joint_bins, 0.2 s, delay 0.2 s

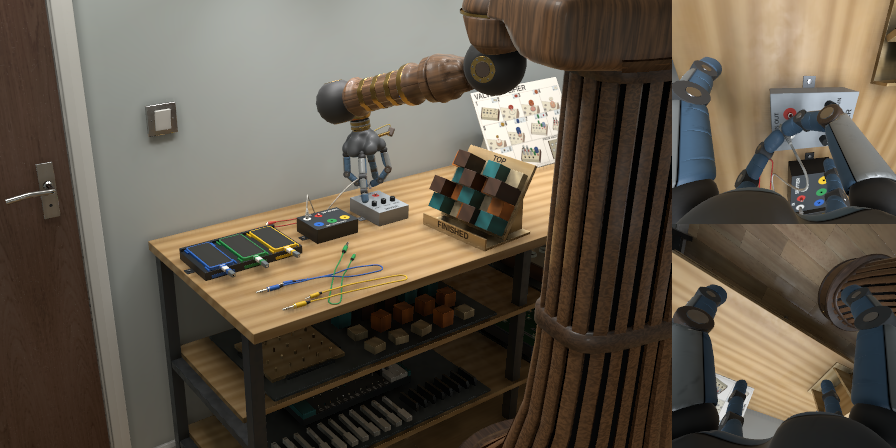R joints 100 83 -89 134 85 -96 -57, 411 -496 283, 0 0 -100, 0 100 0, 195, tips 0 -110 179, 109 0 179, 0 109 179, -109 0 179. L joints 33 71 -93 66 84 -82 91, 779 204 72, -12 -12 -98, -52 -84 17, 2, tips 0 9 163, 115 0 177, 0 -13 163, -116 0 177. Torso joints 406. Base. Camera -1332 1165 938, 85 -34 -39, -38 -93 -1

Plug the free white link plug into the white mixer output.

128 128 129 129 128 128 129 255 128 128 128 128 128 128 128 128 128 128 128 128 110 131 121 109 127 129 121 0 128 128 128 128 128 128 128 128 128 128 128 128 127 128 128 128
